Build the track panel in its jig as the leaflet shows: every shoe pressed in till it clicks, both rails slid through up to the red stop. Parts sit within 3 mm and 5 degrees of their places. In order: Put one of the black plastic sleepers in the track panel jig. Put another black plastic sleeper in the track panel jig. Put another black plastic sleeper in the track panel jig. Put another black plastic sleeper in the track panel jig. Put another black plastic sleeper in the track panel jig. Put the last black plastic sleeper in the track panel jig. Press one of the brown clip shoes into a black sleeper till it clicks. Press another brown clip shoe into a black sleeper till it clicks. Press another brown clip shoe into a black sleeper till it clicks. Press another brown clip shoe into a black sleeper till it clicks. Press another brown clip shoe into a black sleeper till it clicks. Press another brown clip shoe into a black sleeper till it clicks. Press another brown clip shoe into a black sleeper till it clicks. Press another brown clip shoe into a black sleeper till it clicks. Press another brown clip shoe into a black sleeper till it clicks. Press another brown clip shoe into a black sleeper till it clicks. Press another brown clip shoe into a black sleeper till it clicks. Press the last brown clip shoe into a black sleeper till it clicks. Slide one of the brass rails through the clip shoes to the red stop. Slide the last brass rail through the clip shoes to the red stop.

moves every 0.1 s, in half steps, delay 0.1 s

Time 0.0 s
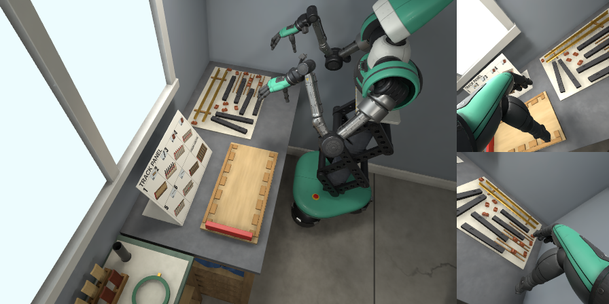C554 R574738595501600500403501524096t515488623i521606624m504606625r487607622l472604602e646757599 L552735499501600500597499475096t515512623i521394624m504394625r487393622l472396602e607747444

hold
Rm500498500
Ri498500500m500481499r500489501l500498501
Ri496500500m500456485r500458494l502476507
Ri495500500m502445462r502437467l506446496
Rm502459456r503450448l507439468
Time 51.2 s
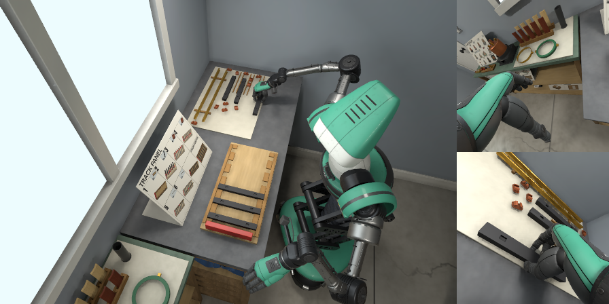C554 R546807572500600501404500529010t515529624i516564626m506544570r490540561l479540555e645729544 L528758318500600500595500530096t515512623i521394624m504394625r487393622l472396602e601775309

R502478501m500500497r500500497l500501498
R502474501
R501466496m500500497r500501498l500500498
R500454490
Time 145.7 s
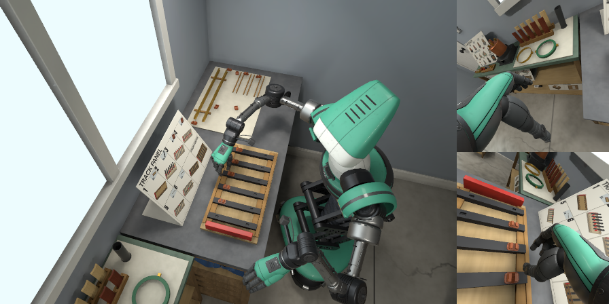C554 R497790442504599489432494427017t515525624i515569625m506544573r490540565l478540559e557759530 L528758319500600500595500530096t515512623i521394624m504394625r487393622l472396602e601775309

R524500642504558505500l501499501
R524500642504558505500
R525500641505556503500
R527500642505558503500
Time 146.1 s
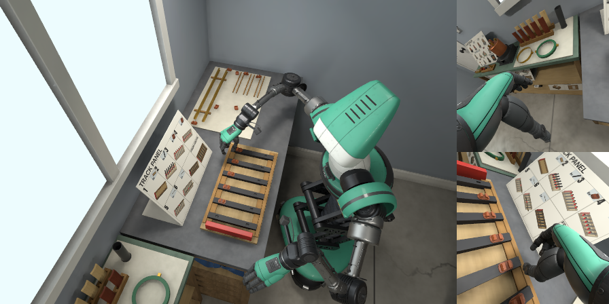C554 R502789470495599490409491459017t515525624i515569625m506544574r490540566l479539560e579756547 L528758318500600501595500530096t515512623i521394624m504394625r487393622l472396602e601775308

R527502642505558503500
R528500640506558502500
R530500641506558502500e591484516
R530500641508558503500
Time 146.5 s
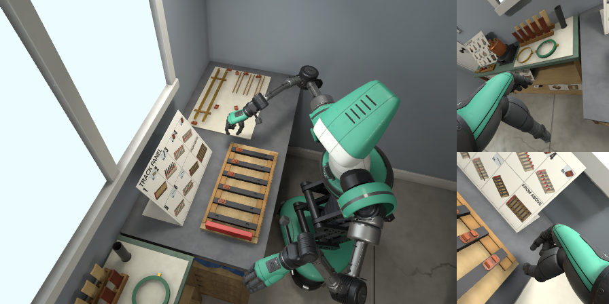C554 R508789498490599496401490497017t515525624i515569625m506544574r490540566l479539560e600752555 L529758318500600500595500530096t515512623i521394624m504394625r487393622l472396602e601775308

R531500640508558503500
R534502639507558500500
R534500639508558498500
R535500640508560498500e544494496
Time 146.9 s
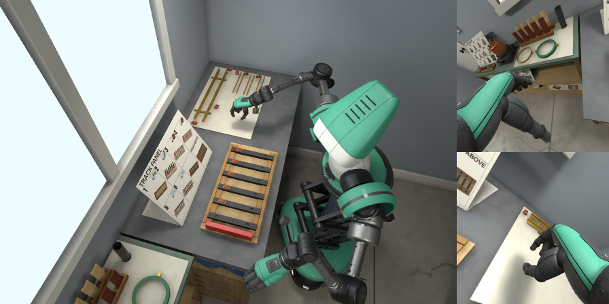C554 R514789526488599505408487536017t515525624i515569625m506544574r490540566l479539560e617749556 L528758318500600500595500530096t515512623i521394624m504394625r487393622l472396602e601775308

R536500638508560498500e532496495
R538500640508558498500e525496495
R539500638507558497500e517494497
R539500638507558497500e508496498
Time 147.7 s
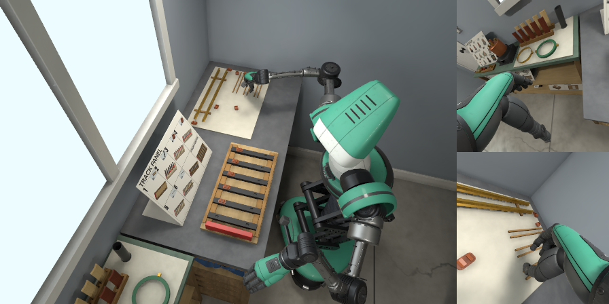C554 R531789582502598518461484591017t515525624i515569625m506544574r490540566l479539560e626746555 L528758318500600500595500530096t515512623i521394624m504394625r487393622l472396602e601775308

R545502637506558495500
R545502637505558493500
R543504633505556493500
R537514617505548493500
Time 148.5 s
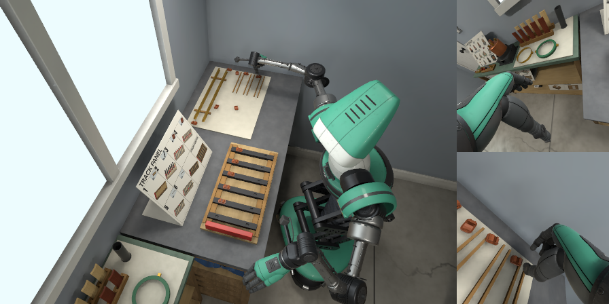C554 R546794626519597516521480596017t515525624i515569625m506544574r490540566l479539560e609749556 L528758319500600500595500530096t515512623i521394624m504394625r487393622l472396602e601775308

hold
hold
hold
R502514504488498499500
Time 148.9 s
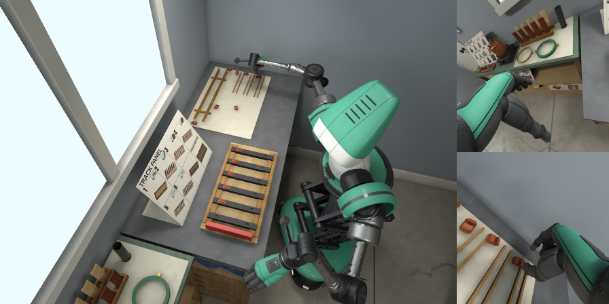C554 R546796627520597516521480596017t515525624i515569625m506544574r490540566l479539560e608750556 L528758318500600500595500530096t515512623i521394624m504394625r487393622l472396602e601775308

R506528509474498499500
R505536513465498498500
R504536512468498497500
R503534507479498498500
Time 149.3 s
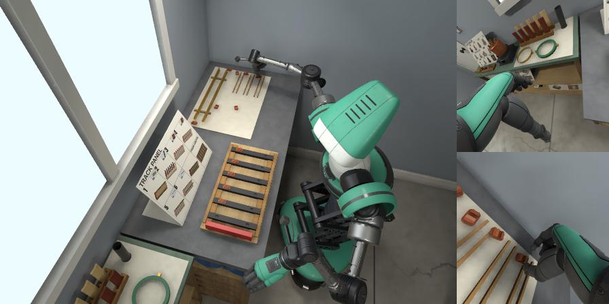C554 R547801628521598499520497598017t515525624i515569625m506544574r490540566l479539560e605751555 L528758318500600500595500530096t515512623i521394624m504394625r487393622l472396602e601775308

R506528502
R506518499
R506510499
hold
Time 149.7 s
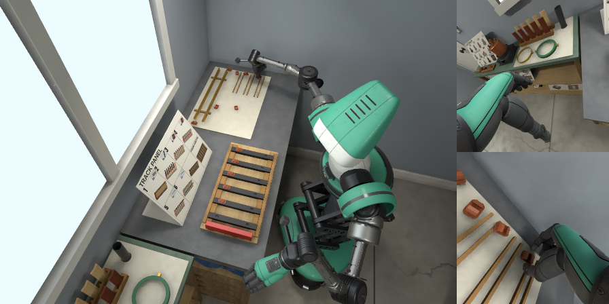C554 R548806628521597493519503598017t515525624i515569625m506544574r490540566l479539560e601752555 L528758318500600500595500530096t515512623i521394624m504394625r487393622l472396602e601775308

R500502500
hold
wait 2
Rt500504500i500497500
hold
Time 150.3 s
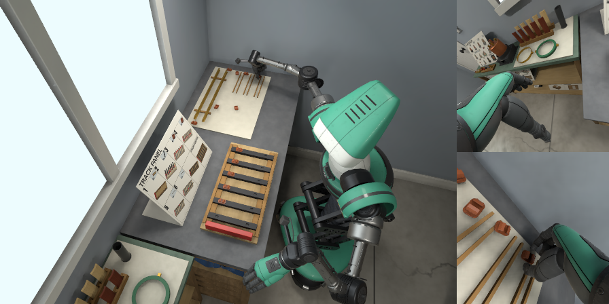C554 R548807628521598494519502598017t515525624i515569625m506544574r490540566l479539560e602752555 L528758318500600500595500530096t515512623i521394624m504394625r487393622l472396602e601775308

Rt500504500i500497500
Rt500504500i500496500
hold
Rt500503500i500496500
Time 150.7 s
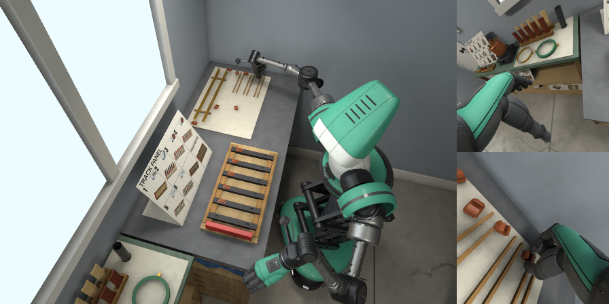C554 R548807628521598494519502598010t515530624i515566625m506544574r490540566l479539560e602752555 L528758318500600500595500530096t515512623i521394624m504394625r487393622l472396602e601775308

Rt500504500i500496500
Rt500501500i500499500
Rt500505499i500496499m500500499r500500499l500501499
Rt500506498i501494498m500500497r500500497l500500498
R500498500t500508498i501492498l500500497
R500494500m500500497r500500497l500500497
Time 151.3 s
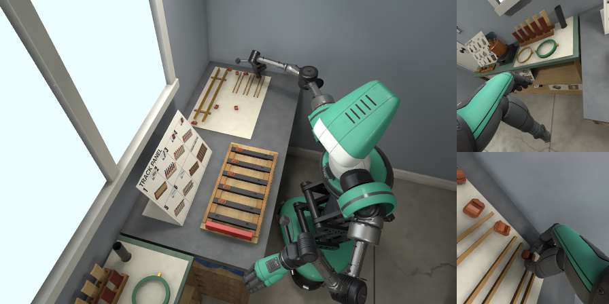C554 R548807628521598494519502598006t515533624i515563625m506544573r490540565l479539559e602752555 L528758318500600500595500530096t515512623i521394624m504394625r487393622l472396602e601775308

R501490498m500500497r500500497
R503484499t501507498i501493498m500500497l501501498
R502478501t501505499i501496499m500500497r500501497l501501498
R500474500t500504499i500497499m500500497l500501498
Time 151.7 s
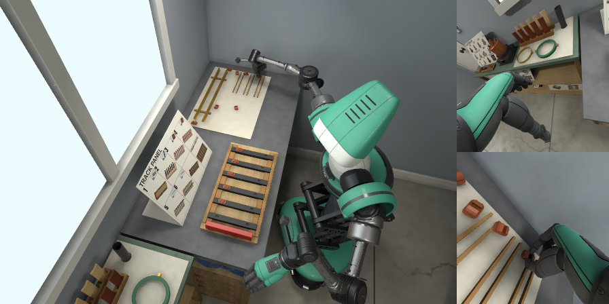C554 R548805628521598494519502598003t515534624i516560625m506544569r490540561l479539556e602752555 L528758318500600500595500530096t515512623i521394624m504394625r487393622l472396602e601775308

R499466497
R498454492r499501500
R492444473500494500500t501504499
R481442443502484501500e535492505
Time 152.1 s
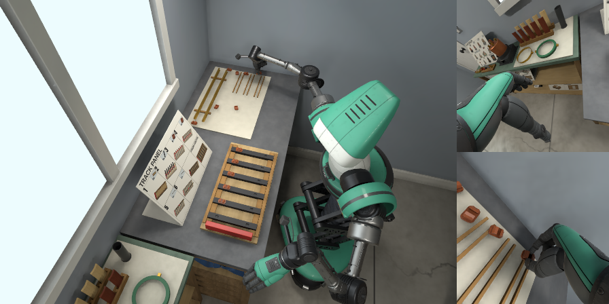C554 R548798628521598494519502598003t515534624i516561625m506544566r490541559l479540554e602751555 L528758318500600500595500530096t515512623i521394624m504394625r487393622l472396602e601775308

R469452411502470501500t501505499i501495499e553494504
R460474381503456502500t501507498i501494498m500500499r500501499l500500499e564488502
R454492362502448501500t500508498i501493498m500500498r500501498l500501498e560488500
R454500355501446503500t500509497i501492497e544490499
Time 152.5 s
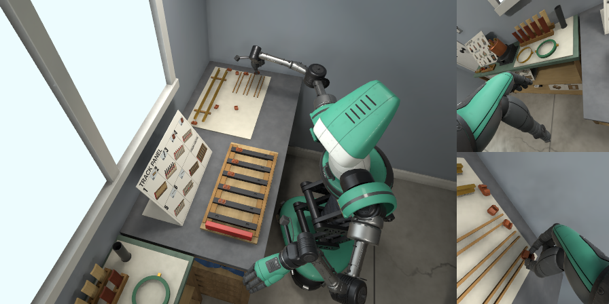C554 R542789612521598499500500600003t515535624i516560625m506544566r490542559l478541554e612749556 L528758318500600500595500530096t515512623i521394624m504394625r487393622l472396602e601775308

R451500355499444504500t501510497i501491497m500501498r500501498e530496499
R454504355501444503500l500500499e520500499
R452502354499444502500
R454502355498444503500m500500499r500500499
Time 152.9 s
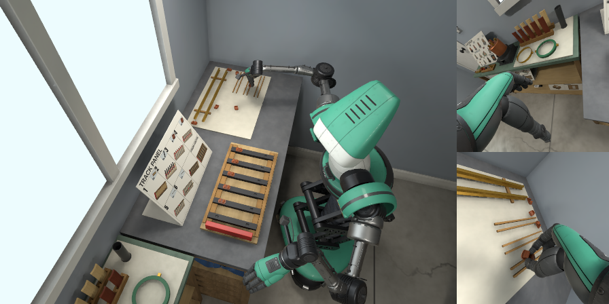C554 R533789584517598509463498593002t515535624i516560625m507545564r490543557l478541552e619748556 L528758318500600500595500530096t515512623i521394624m504394625r487393622l472396602e601775308

R456500354498444503500
R456500354498444503500
R458500353498444503500
R459502354498444503500
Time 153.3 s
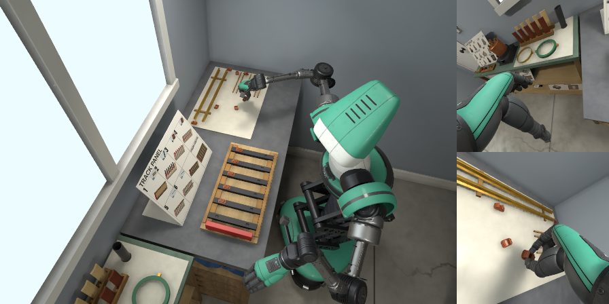C554 R523789555511598515431497572002t515535624i516560625m507545563r490543556l478541551e617748556 L528758318500600500595500530096t515512623i521394624m504394625r487393622l472396602e601775308

R459502354497444505500
R461500355497444505500
R464500354497444505500
R466502354498446503500
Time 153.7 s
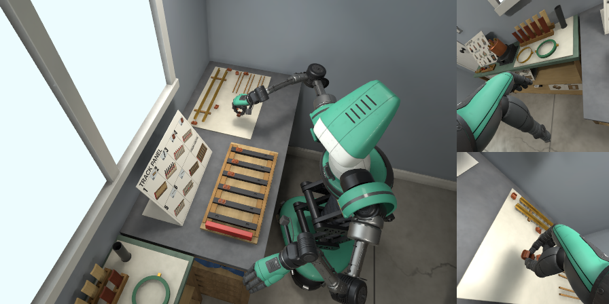C554 R515789526502599516409495541002t515535624i516560625m507545563r490543556l478541551e608750556 L528758318500600500595500530096t515512623i521394624m504394625r487393622l472396602e601775308

R466502354496446502500
R466500354496444502500t501508497i501493498
R468498355495444504500t501509497i501491498e415516471
R470500356495444504500t501510497e414514463
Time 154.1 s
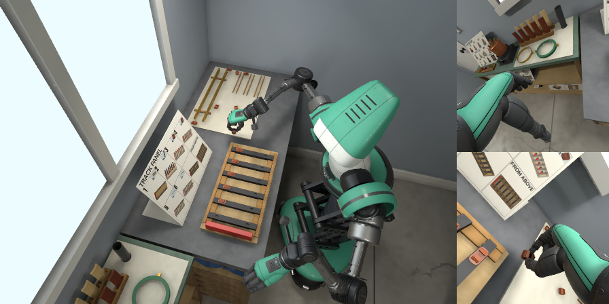C554 R508790497495599514400494504002t515535624i516560625m507545563r490543556l478541551e591754553 L528758318500600500595500530096t515512623i521394624m504394625r487393622l472396602e601775308

R473498356495446504500t501509497e414512459
R473500356496446502500
R473500356496446502500
R474498354493444503500
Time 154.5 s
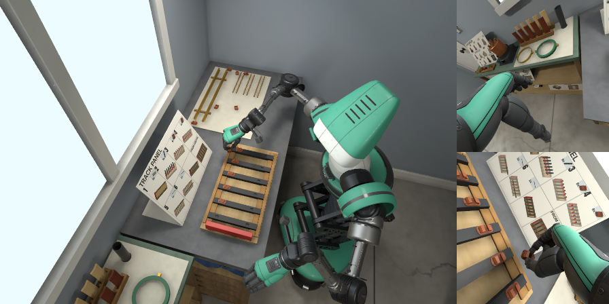C554 R502790468489599509406492467002t515536624i516560625m507545563r490543556l478541551e573757544 L528758318500600500595500530096t515512623i521394624m504394625r487393622l472396602e601775308

R475498355493444503500
R475498355494446501500e425510418
R475500355494446501500e429506408
R474500354494446501500e435506400
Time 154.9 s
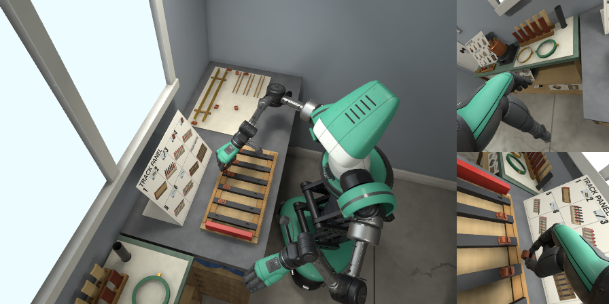C554 R496790438487599501425491434002t515536624i516560625m507545563r490543556l478541551e557760529 L528758318500600500595500530096t515512623i521394624m504394625r487393622l472396602e601775308

R476502353494446501500e442510390
R476500353494446501500e450508379
R477510366494452501500e462510382
R481528390496464499500
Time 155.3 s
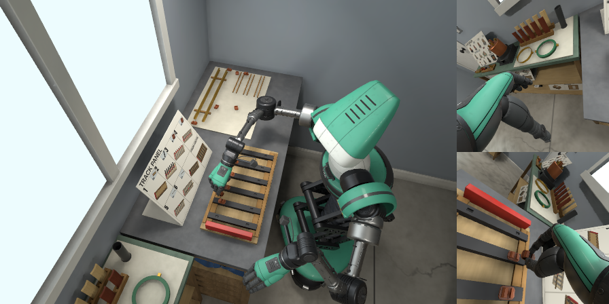C554 R491790408488599493455489411002t515536624i516560625m507545563r490543556l478541551e545761507 L528758318500600500595500530096t515512623i521394624m504394625r487393622l472396602e601775308

R486542425497478501500
R488540458
R492530483
Rt501507498i501492497
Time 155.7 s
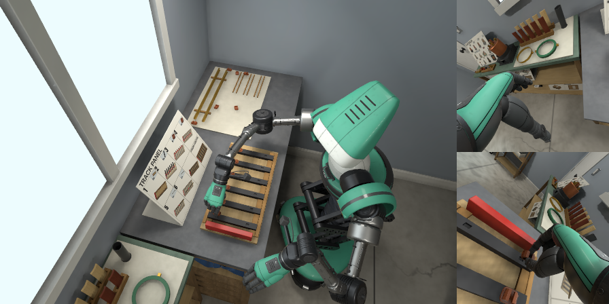C554 R488796391490599490472487405002t515536624i516560625m507545563r490543556l478541551e541764490 L528758318500600500595500530096t515512623i521394624m504394625r487393622l472396602e601775308

Rt501503499i501495498
Rt501502500i501497499m500499502r500500501l501500501
Rm500499503r500499502l501500502
Rt500504499i500497499
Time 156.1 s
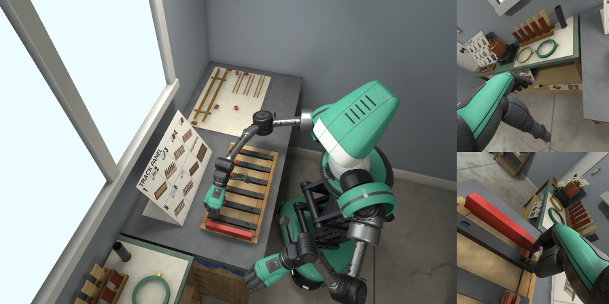C554 R488798390490599489472487405003t515534624i516560625m507545563r490543556l478541551e541765490 L528758318500600500595500530096t515512623i521394624m504394625r487393622l472396602e601775308

R502508501498500499500m500500502r500499502
R502516501
R502518501
R500510500
